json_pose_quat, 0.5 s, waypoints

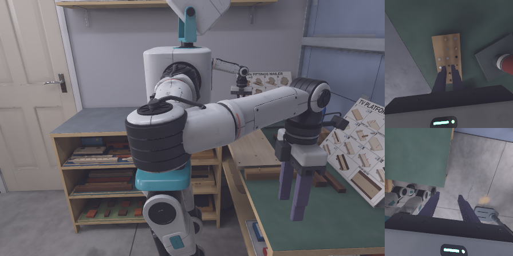R 299 -420 173, 0 1 -100, 2 -100 -1, 60. L 401 607 73, 0 0 -100, 97 -23 0, 16. Base. Camera 71 -866 542, 1 93 -36, 100 -2 -2
{"right": {"position": [0.299, -0.420, 0.173], "rotation": [0.003, -1.000, -0.008, -0.002], "gripper": 0.060}, "left": {"position": [0.401, 0.607, 0.073], "rotation": [0.000, -0.785, -0.620, 0.000], "gripper": 0.016}, "base": [0.000, 0.000, 0.000]}

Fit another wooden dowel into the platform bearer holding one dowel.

{"left": {"position": [0.401, 0.607, 0.049]}}
